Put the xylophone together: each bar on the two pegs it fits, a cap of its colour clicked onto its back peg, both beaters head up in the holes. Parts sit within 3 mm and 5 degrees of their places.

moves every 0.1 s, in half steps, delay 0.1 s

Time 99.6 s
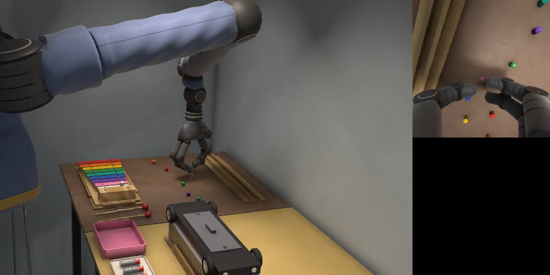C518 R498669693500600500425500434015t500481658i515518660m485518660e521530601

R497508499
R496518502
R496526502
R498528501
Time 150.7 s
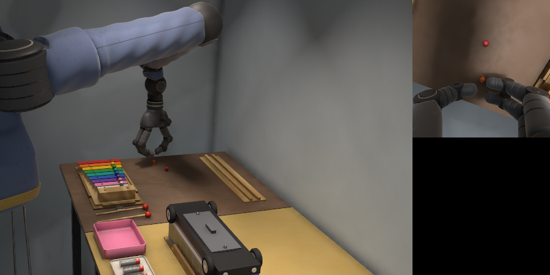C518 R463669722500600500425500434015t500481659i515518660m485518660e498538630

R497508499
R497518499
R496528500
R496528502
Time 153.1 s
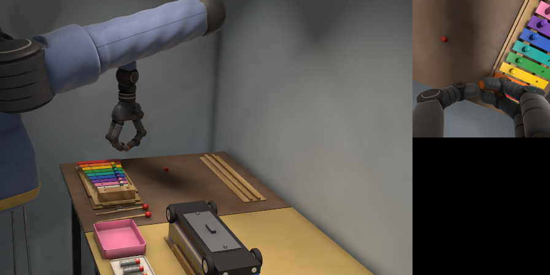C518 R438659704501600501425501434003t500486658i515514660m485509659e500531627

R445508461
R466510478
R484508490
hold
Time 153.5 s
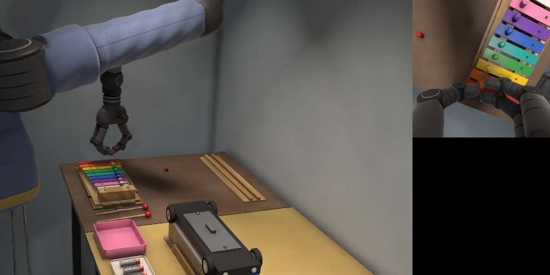C518 R428661697500600501425501434003t500486658i515514660m485509659e498532629

hold
hold
R495510498
R495522498
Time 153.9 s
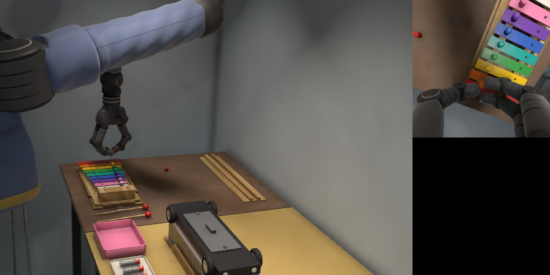C518 R428661697500600500425500434003t500486658i515514660m485509659e498532629

R497526497
R497522499
R497520499
R497516499
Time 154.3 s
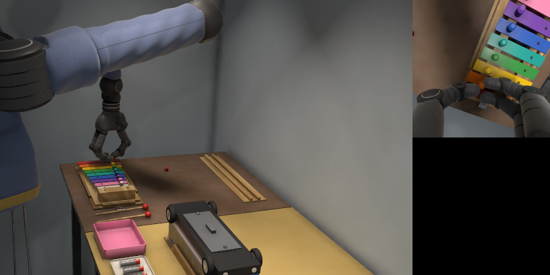C518 R428667697500600500425500434003t500486658i515514660m485509659e498536630

R497508499
hold
hold
Rt500503499i500495497m500498499
Rt500508496i500491495m500495497
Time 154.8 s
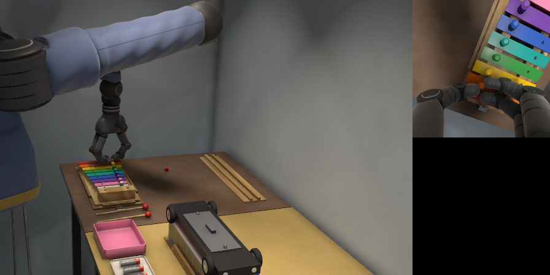C518 R428669697500600500425500434003t500486658i515514660m485509659e498538630

Rt500512493i500487493m500491495
Rt500513492i500486492
R497504499t500514492i500485492m500494497
R496510500
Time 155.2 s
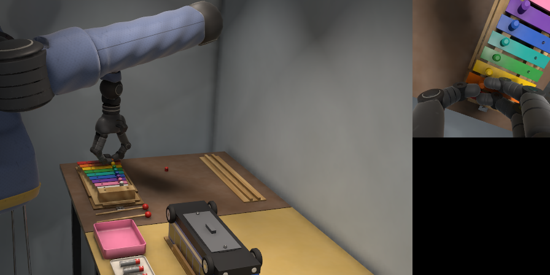C518 R428669697500600500425500434000t500487658i515514660m485502655e498538630

R496512500m500497499
R497516499i500484492
R497516499t500513493
Rt500514492i500485493
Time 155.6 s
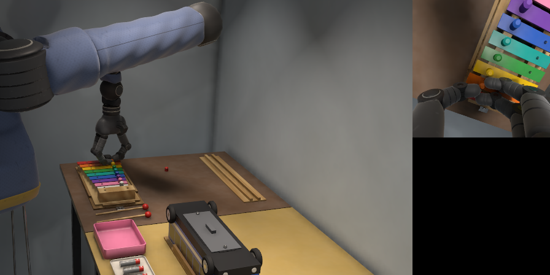C518 R428670697500600500425500434000t500487657i515515660m485500655e498538630

R495514498
hold
R495512498t500510494i500488495m500498499
R495504498t500504499i500495499m500499500
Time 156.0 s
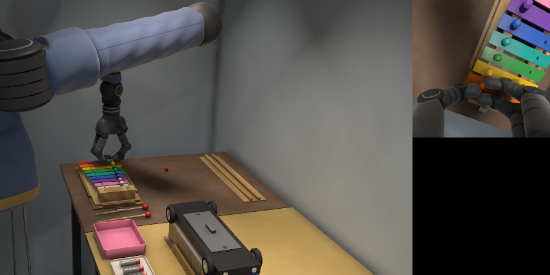C518 R428670697500600500425500434000t500487657i515515660m485501655e498538630

R495498498t500499500i500501500m500501500
R495496498t500498500i500502500m500502500
R497494497t500496500i500504500m500504500
R497476499t500496500i500505500m500505500e502482495
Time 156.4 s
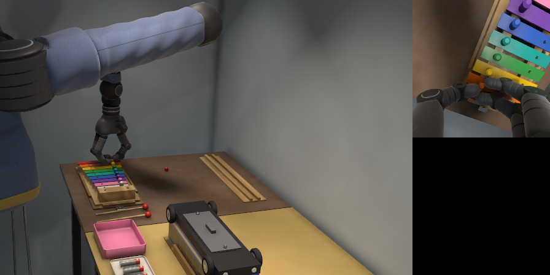C518 R427670697500600500425500434001t500485658i515516660m485502655e498538630

R504458500t500494501m500512503
R539452509t500497501i500500501m500512504
R580462516i500499500m500511504
R612484524
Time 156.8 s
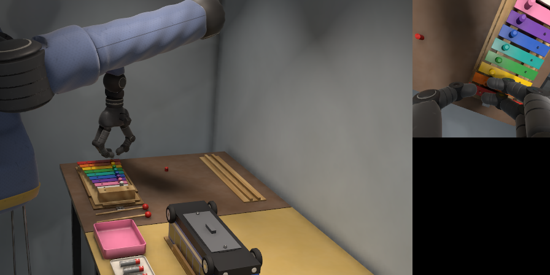C518 R433662698500600501425500434013t500480659i515519660m485513658e500533628

R624504527e536502464
R627514528m500502501e532506468
R623512528e529510472
R605516523e523514478
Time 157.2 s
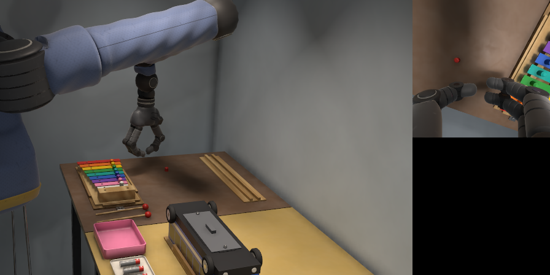C518 R460663704499600500425499434015t500480659i515519660m485517660e508532619

R584520517
R549526511
R520528504
R503516501
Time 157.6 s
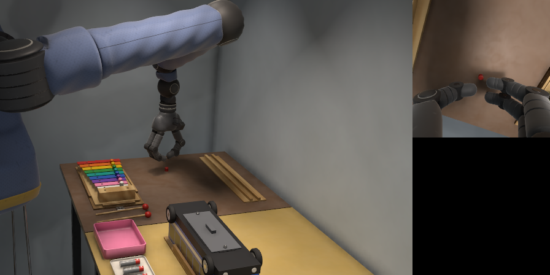C518 R475668707499600500425499434015t500480659i515519660m485518660e512535616

hold
hold
R496498500
hold
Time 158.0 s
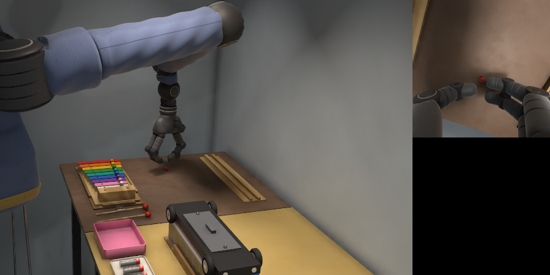C518 R476669707500600500425500434015t500480659i515519660m485518660e512536616

hold
hold
R496498500
hold
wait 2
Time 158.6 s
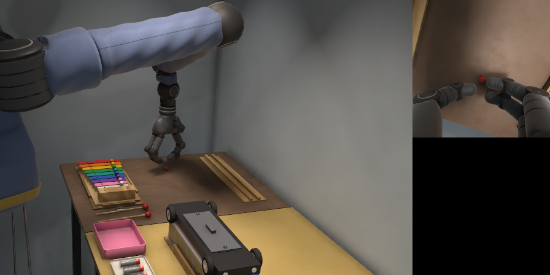C518 R475670707500600500425500434015t500480659i515519660m485518660e512536616

R499514498
R499530498
R499536498
R498530501t500505500i500496500m500496500
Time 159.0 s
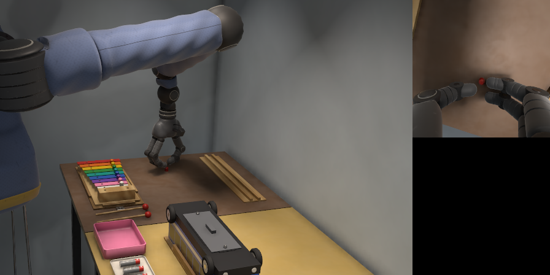C518 R475674707500600500425500434015t500480659i515519660m485518660e512539617

R498516501i500495500m500495500
R497504499t500505500i500495500m500495500
Rt500504500i500495500m500495500
Rt500499500i500500499m500495500
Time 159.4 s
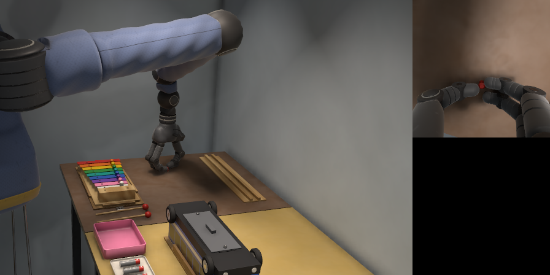C518 R476677707500600500425500434006t500485659i515514660m485513660e512542617

Ri500501500m500495500
Rt500500499i500499499m500500499
Rt500503498i500497499m500500499
R497496499t500504498i500496499m500500499
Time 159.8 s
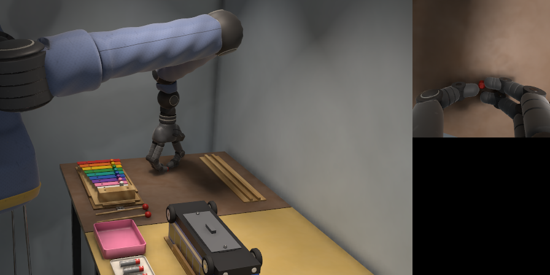C518 R476677707500600500425500434005t500484659i515515660m485509660e512542617

R497480499
R496460500
R489428501e497456493
R475410498e491444495
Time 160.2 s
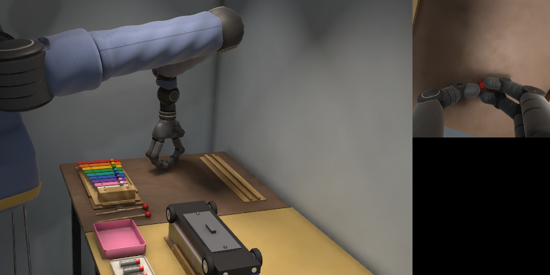C518 R475672706500600500425500434003t500486658i515514660m485509659e512539617

R439424497i500496498e484458507
R403456496e472480526
R380486493
R374496494
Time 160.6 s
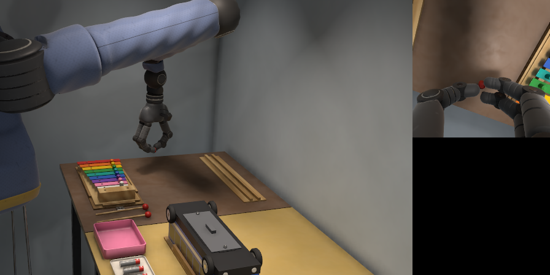C518 R461659706500600501425501434003t500486658i515514660m485509659e509530618

R377502495
R385500493
R400502493e459508541
R419502495
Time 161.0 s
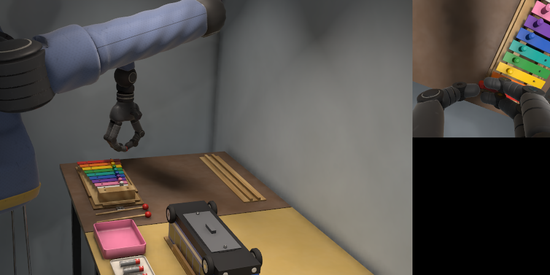C518 R436660705500600500425501434003t500486658i515514660m485509659e500531627

R443506495
R465510496
R484506499
hold
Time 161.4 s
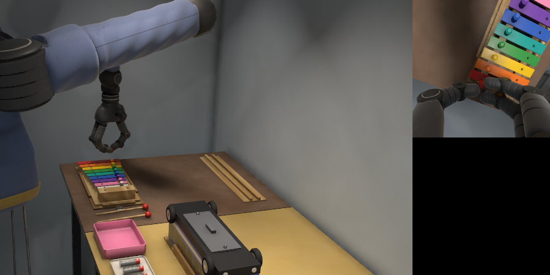C518 R426661704500600500425500434003t500486658i515514660m485509659e494533633

hold
hold
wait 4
R499510498
R499520498
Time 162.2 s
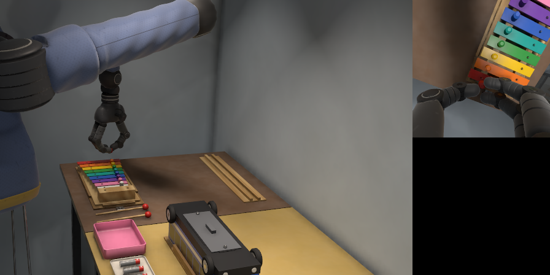C518 R426661704500600500425500434003t500486658i515514660m485509659e494533633

R497524499
R497522499
R497520499
R497516499
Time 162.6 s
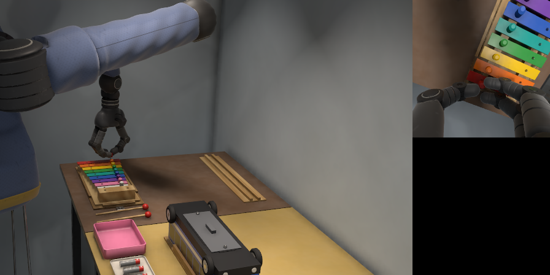C518 R426666704500600500425500434003t500486658i515514660m485509659e494536634

R497508499
hold
hold
Rt500503499i500494497m500498499
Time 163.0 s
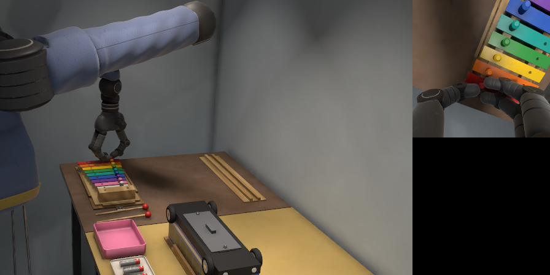C518 R426669704500600500425500434003t500486658i515514660m485509659e494538634

Rt500507496i500491495m500495497
Rt500512493i500487493m500491495
R497500499t500513492i500486492
R497504499t500513493i500485492m500494497
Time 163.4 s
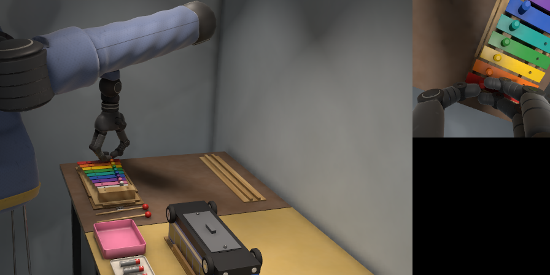C518 R426669704500600500425500434000t500487658i515514660m485503656e494538634

R497510499t500513493
R497514499i500484491
R497518499
R497518499
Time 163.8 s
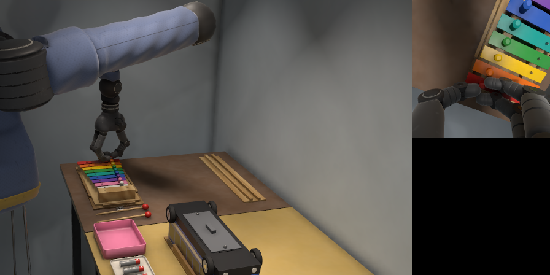C518 R426669704500600500425500434000t500487658i515515660m485501655e494539634

Rt500514492i500485494
hold
hold
R497504497t500507497i500491497m500499500
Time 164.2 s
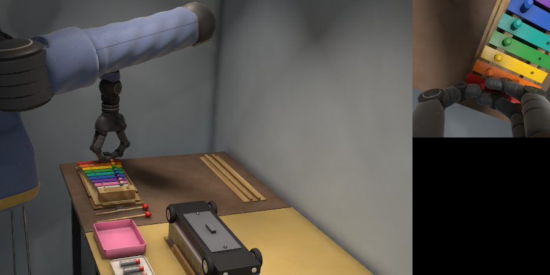C518 R426670704500600500425500434000t500488657i515516660m485501655e494539634

R497498497t500500501i500499500m500499500
R497496497t500498500i500501499m500502500
R497494497t500497500i500503500m500503500
R497484499t500495500i500504500m500505500
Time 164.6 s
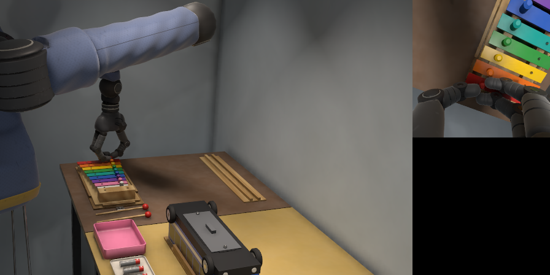C518 R426669704500600500425500434000t500487658i515516660m485502655e494539634

R497472499t500494500i500505500m500510502e500478496
R497458499i500502500m500512503
R497450499t500498501i500499500m500511504
R498458501m500507503
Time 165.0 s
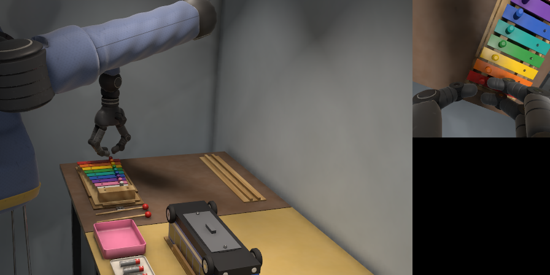C518 R426663704500600500425500434013t500481658i515520660m485512657e494534633

R498472501m500504502
R496486500
hold
hold
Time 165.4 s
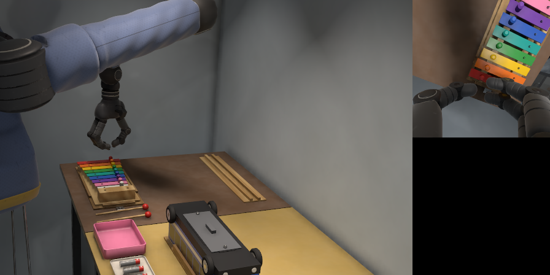C518 R426658704500600500425500434014t500481659i515518660m485517660e494531632

hold
B496501500
B484504500
B469508500
B461510499
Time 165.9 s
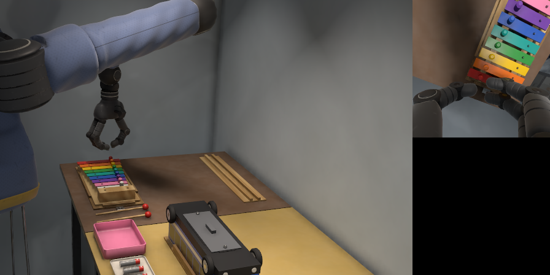C518 R424659703499600500425500434014t500481659i515518660m485517660e492531630

B464510499
B476507500
hold
hold
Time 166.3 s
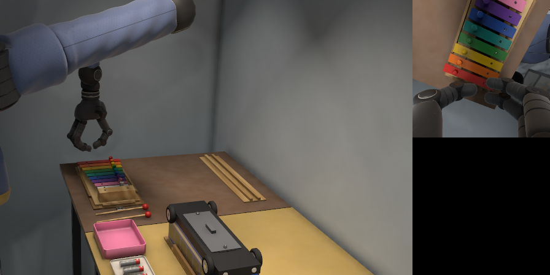C518 R410657693501600501425501434014t500481659i515518660m485517660e480531622

hold
hold
hold
hold
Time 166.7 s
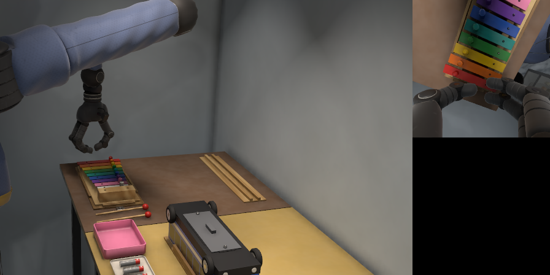C518 R412658694500600500424500434014t500481659i515518660m485517660e480531622

hold
hold
hold
hold
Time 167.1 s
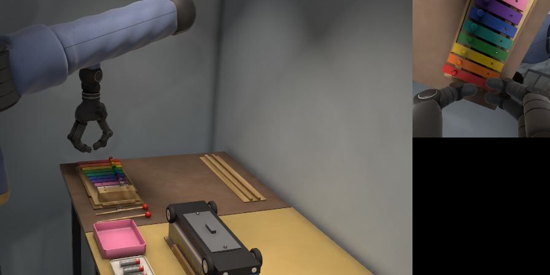C518 R411658694500600500425500434014t500481659i515518660m485517660e480531622

R508498479500492500500t500499500m500501500
R522500457502482499500
R541500426502468499500
R554500403501458497500e563478431
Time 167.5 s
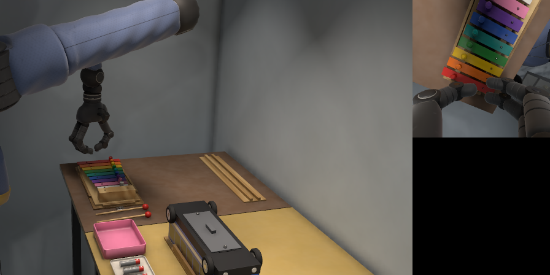C518 R414658690500600501429501430015t500480659i515518660m485518660e483530619

R565502387501452497500e572476417
R565504382502448499500e574480407
R567502382502448499500e573486401
R568502383502448499500e574488392
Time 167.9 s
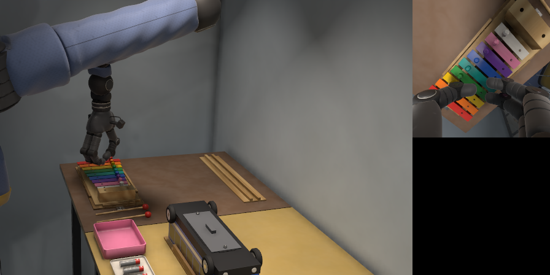C518 R427659667501600503457503410016t500480659i515518660m485518660e498525602

R568504383502448499500e570492384
R567502382502448499500e568494374
R567502382502450499500e566498364
R565502382502450499500
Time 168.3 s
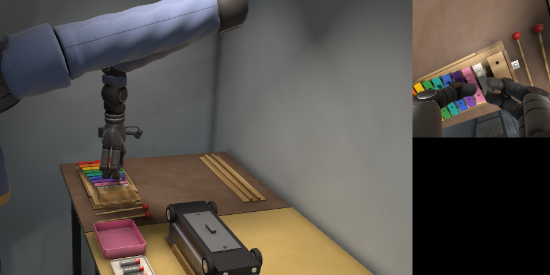C518 R441660642500600506494506400016t500480659i515518660m485518660e513522577

R564502385500450500500
R560504391500452500500
R552516408501458502500e543550357
R542528428500468500500e535566383
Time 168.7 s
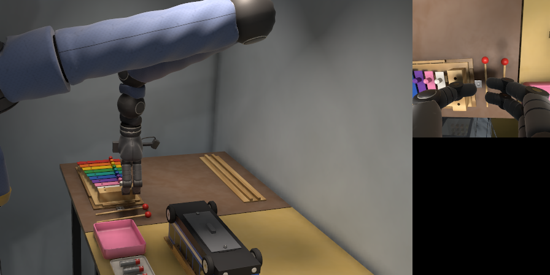C518 R454661621498600508526508404016t500480659i515518660m485518660e524524546

R524534456500480500500e519556432
R508532483e509534476
R498520496
hold
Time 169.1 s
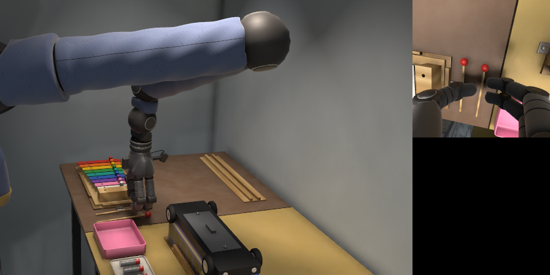C518 R461668607496600508545509411016t500480659i515518660m485518660e529534530

hold
hold
R498508501505500502500
R501520502511500506500
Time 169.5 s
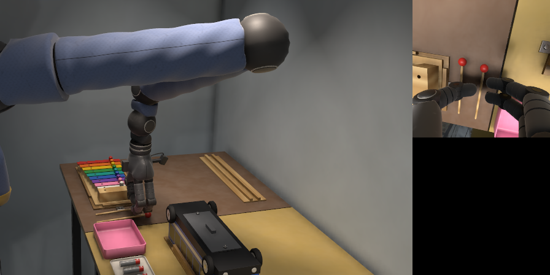C518 R461669607496600508544509411016t500480659i515518660m485518660e529535530

R500526500511500506500
R500524500509500505500
R498522501505500502500
R498518501t500505500i500496500m500496500
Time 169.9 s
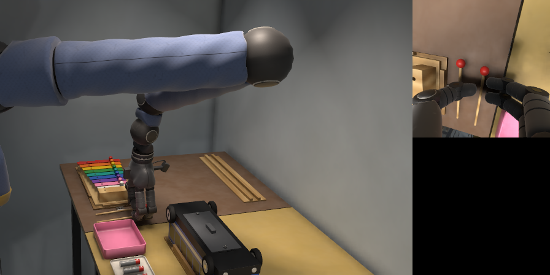C518 R462674608493599514544516412016t500480659i515518660m485518660e531542523

Ri500495500
Rt500505500m500496500
Rt500504500i500495500m500495500
R498498501t500503500i500495500
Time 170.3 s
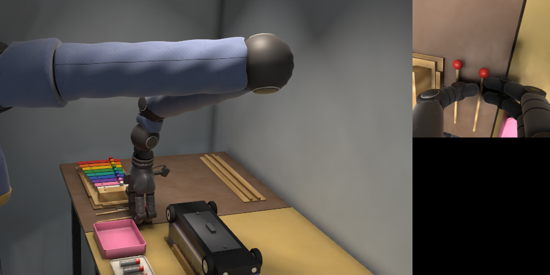C518 R462677608492598516544517412007t500485659i515514660m485515660e531544522

Rt500503500i500495500m500495500
Rt500499500i500500501m500495500
Ri500501500m500495500
Rt500502498i500499499m500500499
